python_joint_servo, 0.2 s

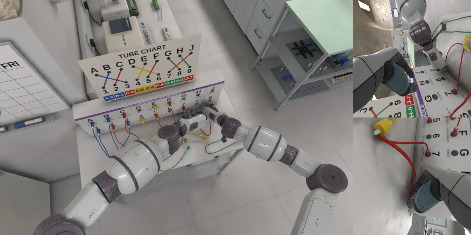R joints 125 56 -98 98 36 -37 1, 943 -328 902, 64 -45 -62, 60 80 5, 4, tips 21 41 153, 24 75 155, 9 54 93. L joints 163 21 -123 98 58 -7 1, 849 -164 1132, 84 -21 -51, 21 98 -6, 8, tips 21 -38 153, 23 -78 155, 8 -54 93. Torso joints 307. Base. Camera 427 47 2002, 42 -13 -90, -29 -96 0
right.servo_j([2.181, 0.986, -1.702, 1.702, 0.632, -0.653, 0.022])
right.gripper.move(0.004)
right.move_thumb(0.021, 0.041, 0.153)
right.move_index(0.024, 0.075, 0.155)
right.move_middle(0.009, 0.054, 0.093)
left.servo_j([2.841, 0.360, -2.142, 1.711, 1.017, -0.123, 0.014])
left.gripper.move(0.008)
left.move_thumb(0.021, -0.038, 0.153)
left.move_index(0.023, -0.078, 0.155)
left.move_middle(0.008, -0.054, 0.093)
torso.move(0.307)
base.move(0.000, 0.000, 0.000)

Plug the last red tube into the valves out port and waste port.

right.servo_j([2.132, 0.993, -1.672, 1.736, 0.461, -0.678, 0.094])
right.move_index(0.023, 0.075, 0.155)
left.move_index(0.023, -0.079, 0.155)
